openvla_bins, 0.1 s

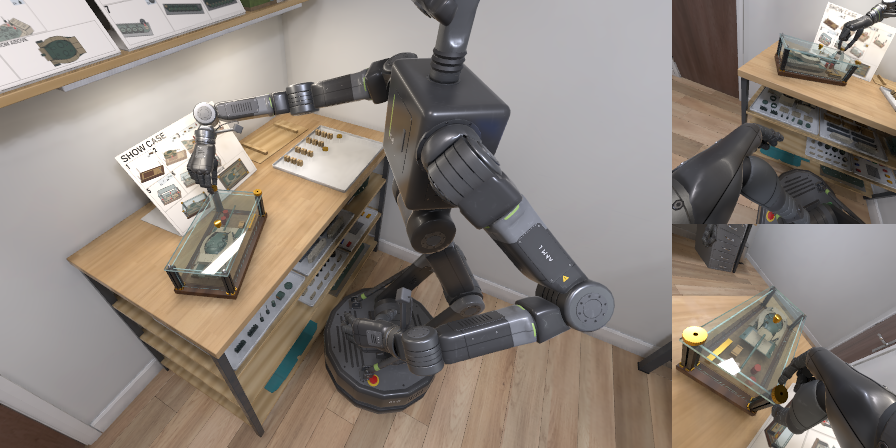R -400 -120 1084, -3 74 67, -9 67 -74, 17, tips 12 23 124, 19 67 125, 7 45 69, -10 41 62, -22 41 55. L 85 230 838, 13 -5 99, 98 -15 -14, 96, tips 15 12 123, 21 -106 124, 4 -106 125, -13 -107 122, -28 -104 102. Base. Camera 804, 1 -71 -70

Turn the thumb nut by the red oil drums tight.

128 128 128 128 128 128 23 126 130 128 130 126 128 128 128 128 128 128 128 128 128 128 128 128 128 128 128 128 255 128 128 128 128 128 128 128 128 128 128 128 128 128 128 128 128 128 128
